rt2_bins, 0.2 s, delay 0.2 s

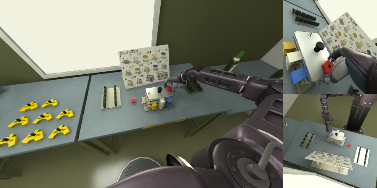R 465 -355 143, 0 0 -100, 93 37 0, 50, tips 12 7 104, 20 70 105, 5 70 105, -8 34 55, -18 32 50. Base. Head -20 50. Camera 123 -30 601, 60 -22 -77, -34 -94 0

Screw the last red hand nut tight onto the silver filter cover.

0 134 139 142 127 130 136 95 128 128 128 128 128 128 128 128 128 128 128 128 128 128 128 128 128 128 128 128
